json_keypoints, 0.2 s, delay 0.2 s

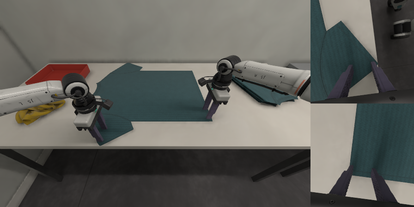R 566 -267 830, 0 0 -100, 100 0 0, 50. L 443 237 829, 0 1 -100, -100 1 0, 50. Base. Head 0 45. Camera 151 0 1307, 71 0 -71, 0 -100 0
{"right": {"points": [566.0, -266.9, 949.9, 530.6, -266.4, 830.1, 600.6, -266.7, 829.8]}, "left": {"points": [443.1, 236.6, 948.9, 408.0, 237.7, 828.9, 478.0, 237.2, 828.8]}, "base": [0.0, 0.0, 0.000], "head": [0.001, 0.786]}

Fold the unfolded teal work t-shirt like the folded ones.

{"right": {"points": [566.7, -267.9, 936.3, 531.5, -267.4, 816.3, 601.5, -267.7, 816.2]}, "left": {"points": [443.7, 236.7, 935.7, 408.9, 237.7, 815.7, 478.8, 237.1, 815.8]}, "head": [0.000, 0.786]}
